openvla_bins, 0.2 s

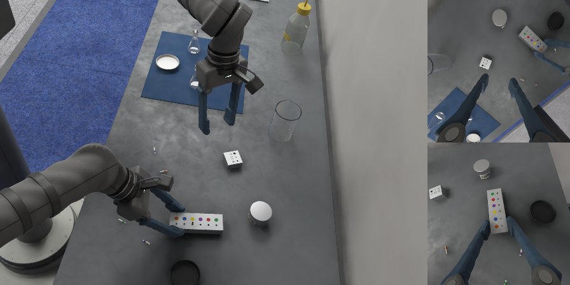R -85 173 866, 52 52 68, 2 79 -62, 39. L 8 -47 886, -6 71 70, -85 32 -41, 50. Camera 1671, 12 -61 -78

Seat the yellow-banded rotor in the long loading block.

128 130 130 128 129 129 1 128 128 128 128 128 128 103
